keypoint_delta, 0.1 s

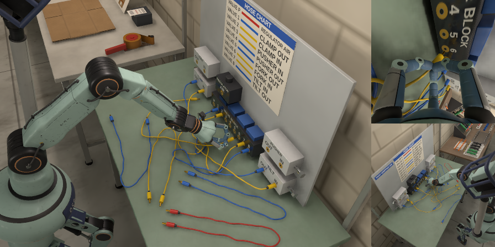R 163 1063 994, 80 59 7, 55 -68 -49, 1, tips 0 -9 133, 5 3 130, -9 7 133. Base. Camera 1105, 0 70 72, 100 0 0

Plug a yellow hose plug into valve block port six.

R502499501500499496496505500t500508494i494497496m511493492 B500500500
